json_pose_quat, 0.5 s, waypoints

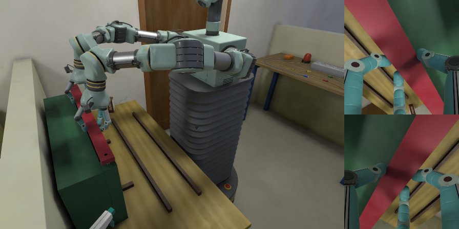R 649 -115 326, 21 0 -98, -98 1 -21, 38, tips 0 -34 146, 17 16 143, -18 16 143. L 651 116 326, 21 0 -98, 98 -1 21, 38, tips 0 34 146, 17 -16 143, -17 -16 143. Base. Camera 729 764 764, -44 -71 -55, -85 53 0
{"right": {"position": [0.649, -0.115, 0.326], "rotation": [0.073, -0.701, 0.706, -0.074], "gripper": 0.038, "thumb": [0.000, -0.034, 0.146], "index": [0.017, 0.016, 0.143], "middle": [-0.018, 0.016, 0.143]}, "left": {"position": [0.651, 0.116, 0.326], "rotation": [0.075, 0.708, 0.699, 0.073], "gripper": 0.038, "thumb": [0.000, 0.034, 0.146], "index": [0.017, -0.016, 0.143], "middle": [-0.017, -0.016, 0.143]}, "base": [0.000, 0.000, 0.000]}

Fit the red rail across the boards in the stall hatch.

{"right": {"position": [0.649, -0.114, 0.303], "rotation": [0.074, -0.701, 0.706, -0.075], "gripper": 0.023, "thumb": [0.000, -0.018, 0.141], "index": [0.010, 0.006, 0.139], "middle": [-0.011, 0.006, 0.139]}, "left": {"position": [0.651, 0.116, 0.303], "gripper": 0.023, "thumb": [0.000, 0.017, 0.141], "index": [0.010, -0.006, 0.139], "middle": [-0.010, -0.006, 0.139]}}
